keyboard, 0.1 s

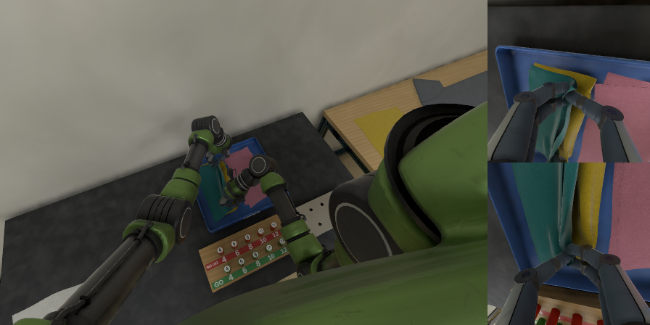R -52 826 297, -24 97 -11, 88 26 40, 0, tips 0 -5 143, 12 6 145, -12 6 145. L -115 826 482, -23 97 -11, 88 26 40, 0, tips 0 4 141, 12 -8 144, -12 -6 144. Base. Camera 861, 0 86 50, 100 0 0

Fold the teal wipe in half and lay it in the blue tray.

R> d1 w1 l1 thumb 0 -9 5 index 0 8 4 middle 0 8 4 L> d1 w1 l1 thumb 0 8 5 index 0 -7 4 middle 0 -7 3
